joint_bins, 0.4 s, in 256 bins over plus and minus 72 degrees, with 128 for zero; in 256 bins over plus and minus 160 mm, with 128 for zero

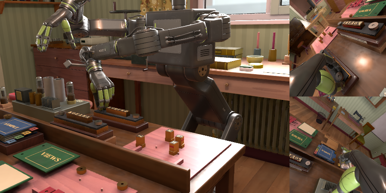R joints 92 27 -65 92 -120 98 -124, 562 -106 289, 0 0 -100, 100 0 0, 96, tips 15 -12 123, 21 106 124, 4 106 125, -13 107 122, -28 104 102. L joints 84 -12 -100 69 76 -116 161, 441 -45 49, 0 1 -100, -16 -99 -1, 24, tips 15 -26 125, 23 -67 125, 6 -65 124, -10 -40 66, -21 -39 59. Torso joints 379. Base. Camera 1054 902 375, -65 -72 -25, -74 67 -3

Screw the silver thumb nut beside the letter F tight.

128 128 128 128 128 128 128 255 128 128 128 128 128 128 128 128 128 128 128 128 128 128 128 129 131 126 138 121 132 117 12 128 126 127 128 131 128 128 131 128 128 128 128 128 128 128 127 128 128 128
